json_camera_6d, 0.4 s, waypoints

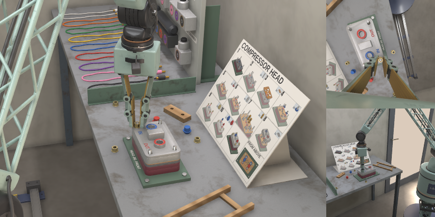R -77 30 1580, -3 87 50, -99 -10 12, 18. Base. Camera 930, 3 -86 -50
{"arm": {"position": [-0.077, 0.030, 1.580], "rotation": [-0.149, 0.492, -0.858, -0.989, -0.096, 0.116], "gripper": 0.018}, "base": [0.000, 0.000, 0.000]}

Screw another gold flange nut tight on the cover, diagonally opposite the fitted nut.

{"arm": {"position": [-0.077, 0.027, 1.578], "rotation": [-0.157, 0.491, -0.857, -0.987, -0.101, 0.123], "gripper": 0.033}, "base": [0.000, 0.000, 0.000]}
